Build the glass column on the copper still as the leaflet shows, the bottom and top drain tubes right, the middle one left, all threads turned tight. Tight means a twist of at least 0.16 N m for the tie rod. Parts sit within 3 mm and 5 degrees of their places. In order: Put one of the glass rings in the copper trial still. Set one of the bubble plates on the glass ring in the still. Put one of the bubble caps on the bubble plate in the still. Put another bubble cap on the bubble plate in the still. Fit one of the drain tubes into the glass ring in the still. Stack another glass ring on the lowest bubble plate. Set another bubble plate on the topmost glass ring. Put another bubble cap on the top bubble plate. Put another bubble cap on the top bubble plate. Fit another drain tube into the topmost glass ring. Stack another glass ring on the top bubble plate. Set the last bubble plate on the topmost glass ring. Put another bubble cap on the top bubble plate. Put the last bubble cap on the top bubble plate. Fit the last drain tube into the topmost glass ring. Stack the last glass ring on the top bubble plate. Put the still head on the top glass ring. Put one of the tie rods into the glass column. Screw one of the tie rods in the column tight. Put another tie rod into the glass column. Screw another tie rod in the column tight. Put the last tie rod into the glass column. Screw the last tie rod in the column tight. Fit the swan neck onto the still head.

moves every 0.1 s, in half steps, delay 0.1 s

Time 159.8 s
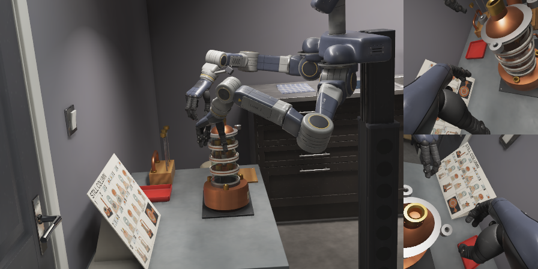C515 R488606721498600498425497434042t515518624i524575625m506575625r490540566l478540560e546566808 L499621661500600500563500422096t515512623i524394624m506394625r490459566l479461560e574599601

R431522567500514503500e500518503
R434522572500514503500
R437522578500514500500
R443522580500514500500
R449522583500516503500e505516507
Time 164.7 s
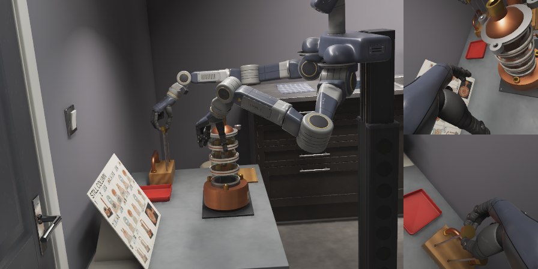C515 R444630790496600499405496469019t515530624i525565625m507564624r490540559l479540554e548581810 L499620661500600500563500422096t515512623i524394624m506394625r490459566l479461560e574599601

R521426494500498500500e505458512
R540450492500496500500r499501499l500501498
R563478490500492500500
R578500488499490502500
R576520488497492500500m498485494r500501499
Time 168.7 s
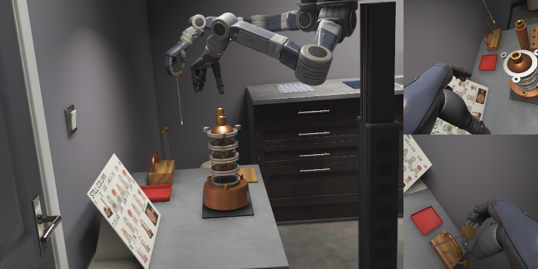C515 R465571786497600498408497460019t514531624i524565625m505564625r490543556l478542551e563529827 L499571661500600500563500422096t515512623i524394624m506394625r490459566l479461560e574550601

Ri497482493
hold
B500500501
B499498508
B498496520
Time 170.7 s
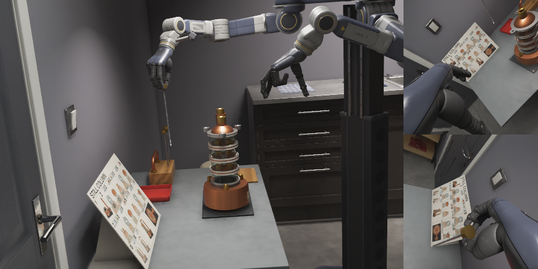C515 R457571700498600497447497415019t514531624i524565625m505564625r490543556l478542551e514529789 L556571616500600500596500471096t515512623i524394624m506394625r490459566l479461560e651550610

hold
hold
hold
hold
hold
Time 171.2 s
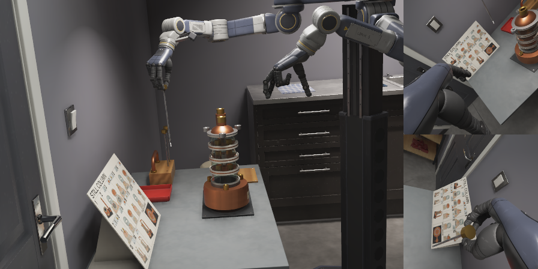C515 R457571698499600497448497415019t514531624i524565625m505564625r490543556l478542551e513530788 L557572616500600500596500472096t515512623i524394624m506394625r490459566l479461560e652550610

hold
hold
R512492505500496500500
R527484512500490500500
R546472523499482502500
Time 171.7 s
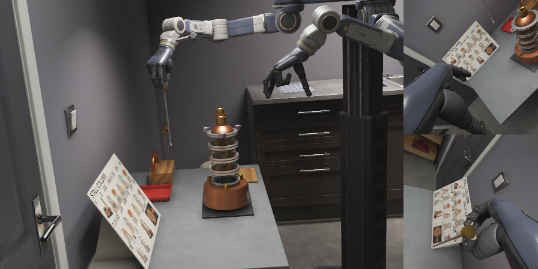C515 R458570699499600497449497414019t514531624i524565625m505564625r490543556l478542551e513530788 L557571616500600500596500472096t515512623i524394624m506394625r490459566l479461560e652550610

R564462533500476503500
R577454539502470501500i496481493m501485493e518488547
R584450540502464501500e520486545
R587452539502464501500e521496541
R584458540500466500500i498482493m499486494e522500539
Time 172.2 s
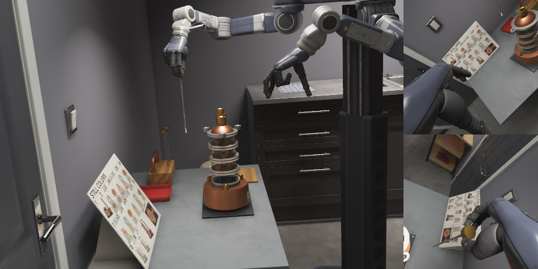C515 R473561706497600497468496405019t514530624i523565625m506564625r490543556l478542551e518528801 L557571616500600500596500472096t515512623i524394624m506394625r490459566l479461560e652550610

R573472535500470500500e518500531
R556486526501476498500
R534498515501486498500
R516510509501494498500
hold
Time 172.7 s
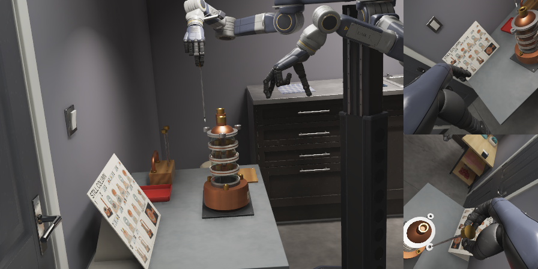C515 R492554715497600496495496400019t514530624i523565625m506564625r490543556l478542551e523529809 L557571616500600500596500472096t515512623i524394624m506394625r490459566l479461560e652550610

R503502500500498500500
hold
hold
R504494501
R504490501
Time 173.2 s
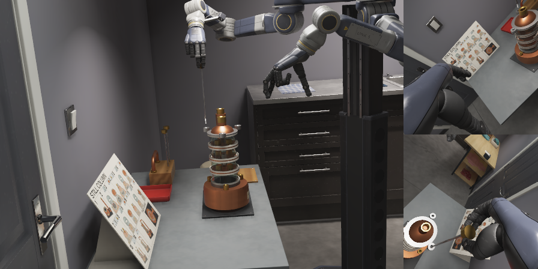C515 R493555715497600497497497400019t514530624i523565625m506564625r490543556l478542551e523530809 L557571616500600500596500472096t515512623i524394624m506394625r490459566l479461560e652550610

R503488500
R502488501
R502492501
hold
hold
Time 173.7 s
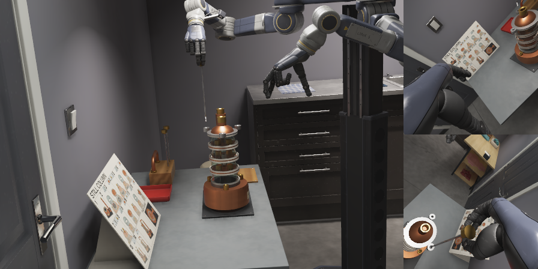C515 R493553715497600497497497400019t514530624i523565625m506564625r490543556l478542551e523529809 L557571616500600500596500472096t515512623i524394624m506394625r490459566l479461560e652550610

R502506501
R504514501
R504518501
R502518501
R502518501
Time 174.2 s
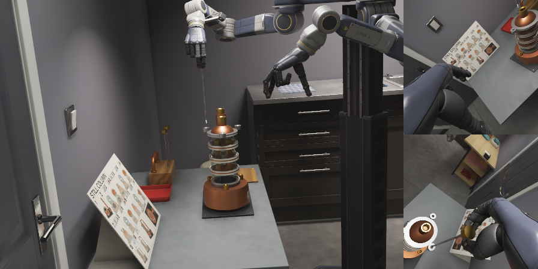C515 R493556715497600497497497400019t514530624i523565625m506564625r490543556l478542551e523531809 L557571616500600500596500472096t515512623i524394624m506394625r490459566l479461560e652550610

R504516501e502504501
R504512501
R503508503
hold
hold
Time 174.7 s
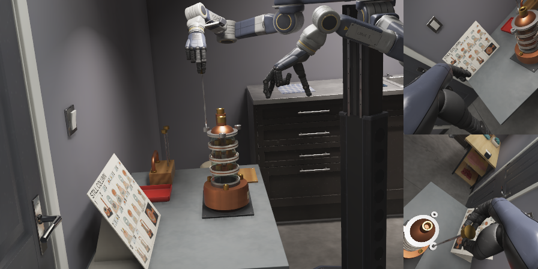C515 R493561715497600497497497400019t514530624i523565625m506564625r490543556l478542551e524533810 L557571616500600500596500472096t515512623i524394624m506394625r490459566l479461560e652550610

R503498500
hold
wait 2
R503510503
R503526503
R504548501
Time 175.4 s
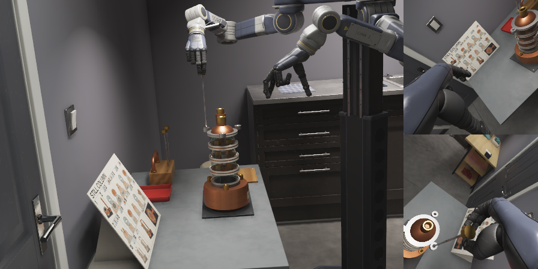C515 R493563715497600497497497400019t514530624i523565625m506564625r490543556l478542551e524534810 L557571616500600500596500472096t515512623i524394624m506394625r490459566l479461560e652550610

R504568501e510534503
R503582503e513540503
R503588503e514546502
R502590501500500503500e515548497
R502590501e517548496
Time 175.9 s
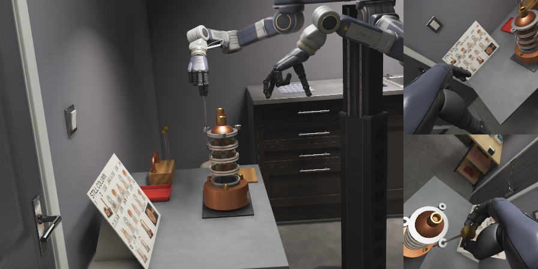C515 R493582715497600497497497400019t514530624i523565625m506564625r490543556l478542551e528544811 L557571616500600500596500472096t515512623i524394624m506394625r490459566l479461560e652550610

R502586501e515544494
R503578503e514540493
R504560501e511530493
R502542501e506520492
R502530501e505514494
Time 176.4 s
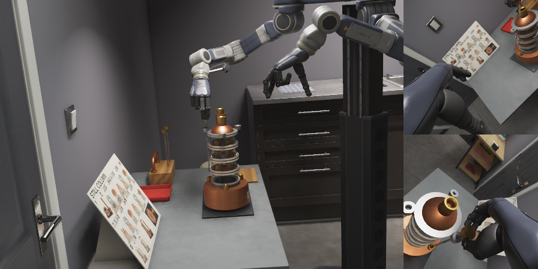C515 R493606715496600497497497400019t514530624i523565625m506564625r490543556l478542551e532556810 L557571616500600500596500472096t515512623i524394624m506394625r490459566l479461560e652550610

R504526501e504514493
R502518501e502510494
R499512502498500499500e500506494
R502506501
hold
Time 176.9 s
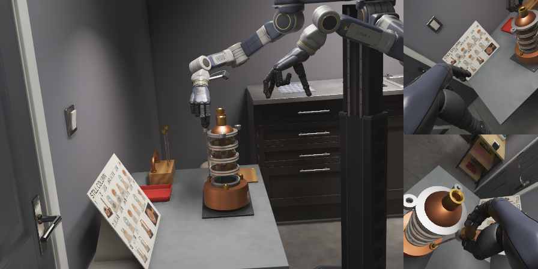C515 R493611715497600496497496400019t513530624i523565625m506564625r490543556l478542551e533559809 L557571616500600500596500472096t515512623i524394624m506394625r490459566l479461560e652550610

R503500503
hold
R503500503500506500500
R504500501501534498500t505530487m500485493e517520504
R504500501501564498500e530536504
R504500501501578498500
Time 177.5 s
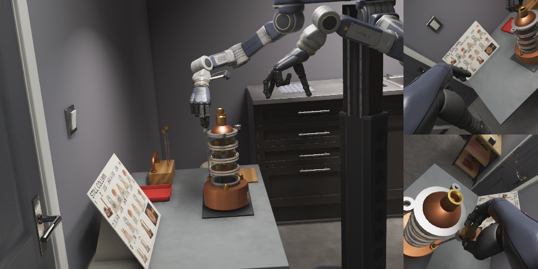C515 R493612715497600497486497401019t513530623i523564624m506564625r490543556l478542551e535561810 L557571616500600500596500472096t515512623i524394624m506394625r490459566l479461560e652550610

R504498501501582498500
R504498501501584498500
R503496500501592498500
R503496500498600499500
R503494500498604499500t506531487m499485494
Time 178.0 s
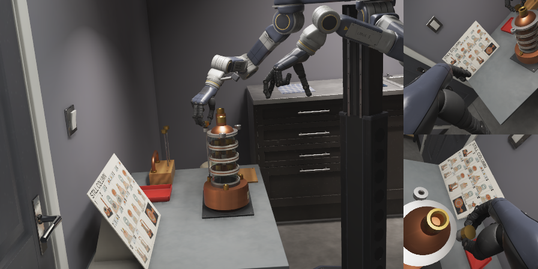C515 R493612715498600500425499433019t513530623i523564624m507564625r490543556l478542551e542574804 L557571616500600500596500472096t515512623i524394624m506394625r490459566l479461560e652550610

R501494498498604499500e477528403
R501494498500604500500
R500492500500600500500t505525491i498485495m499488495
R502492501500566500500t502510497i499494498m500495498e476496435
Rt499500500i500501500m500501500
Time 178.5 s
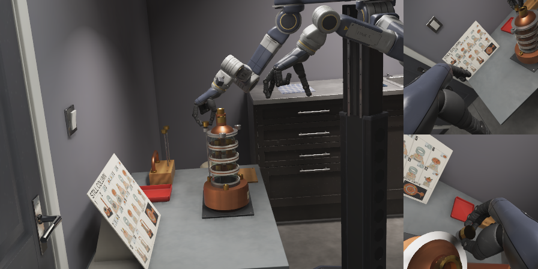C515 R493611715500600500403500525020t514530624i523564624m507564625r490543556l478542551e539582779 L557571616500600500596500472096t515512623i524394624m506394625r490459566l479461560e652550610

R502492501t500498500i500502500m500502500
Rt500498500i500503500m500503500
Rt500497500i500504500m500504500
hold
Rt500496500r500499502l500499501
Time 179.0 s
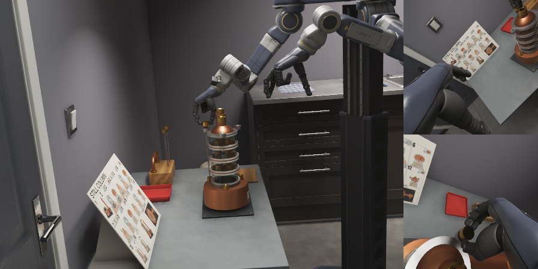C515 R493610715500600500410500543026t514527624i524567625m507567625r490543556l478542551e537581776 L557571616500600500596500472096t515512623i524394624m506394625r490459566l479461560e652550610

Rt501498500i500500501r500497503l500498504
Rr500497504l501498506
Rt501500500r500499506l500500504
Ri500501500l501500502
Rr500499503l500500502
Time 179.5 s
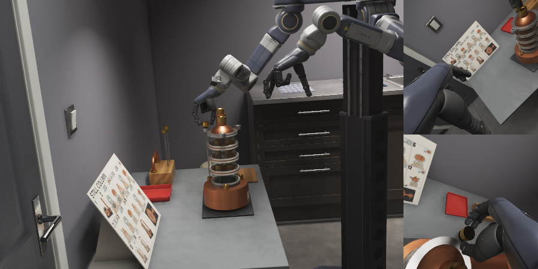C515 R493610715500600500410500543032t514523624i524569626m507570625r490540561l478540556e537581776 L557571616500600500596500472096t515512623i524394624m506394625r490459566l479461560e652550610

R502500501r500500502
Rr500500502l500500502
hold
R500500503
Rr500500501l501500501
hold
R502500501l500499501
hold
R502498501500480500500
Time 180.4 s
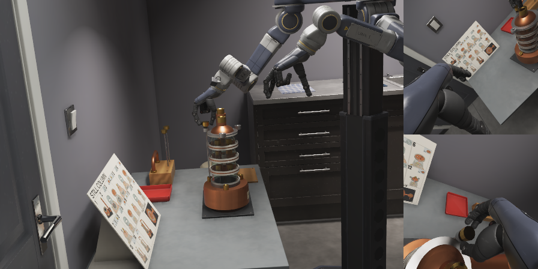C515 R493611715500600500410500543032t514523624i524571626m507570625r490540566l479540559e537581776 L557571616500600500596500472096t515512623i524394624m506394625r490459566l479461560e652550610

R502498504498436499500
R502496504498404499500e526494590
R503494505499394502500
R503496505499392502500e514468592
R502498501498390499500
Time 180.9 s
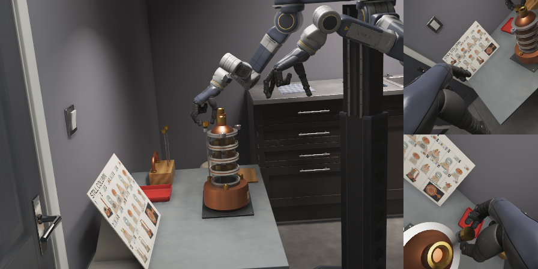C515 R493610715500600501402500481032t514523624i524571626m507570625r490540566l478539560e543580792 L557571616500600500596500472096t515512623i524394624m506394625r490459566l479461560e652550610

R499498502498394499500
R499498502497404500500
R500498503497412500500
R500498503497414500500
R499496502498414499500
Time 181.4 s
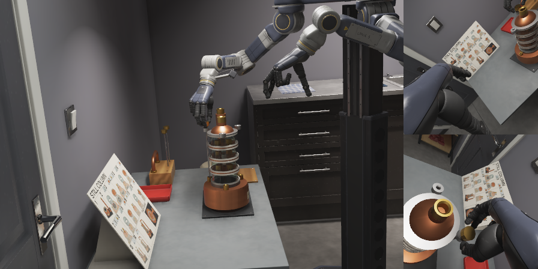C515 R493611715500600501452501412032t514523624i524571626m507570625r490540566l478539560e538566808 L557571616500600500596500472096t515512623i524394624m506394625r490459566l479461560e652550610

R499496502498410499500
R500496500497400500500
R501498498499394502500e438464427
R501498498500392500500
R502498501500392500500
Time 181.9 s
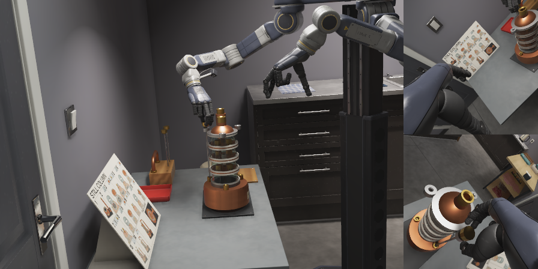C515 R493610715500600500548500412032t514523624i524571626m507570625r490540566l478539560e525558796 L557571616500600500596500472096t515512623i524394624m506394625r490459566l479461560e652550610

R503498500500392500500e454458393
R503498500500392500500
R503498503502392501500
R503500503502392501500t501504500i500494500m500496500e487464403
R502502501502392501500
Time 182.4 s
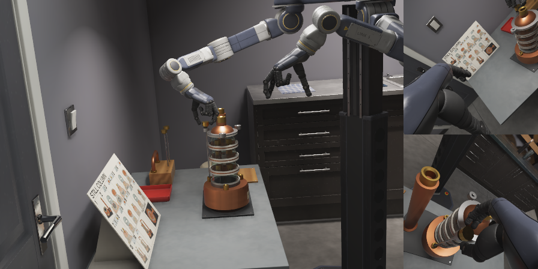C515 R493610715500600499600500497032t514523624i524571626m507570625r490540566l478539560e514548769 L557571616500600500596500472096t515512623i524394624m506394625r490459566l479461560e652550610

R500502503502412501500t501504500i500494499m500496500
R499502504502456501500t500503500i500495499m500496500
Ri500497500m500499500
Rt501512497i499493498m499495498r500500498l501501498
R499502504499520502500t502521493i498488496m499491496r500500497
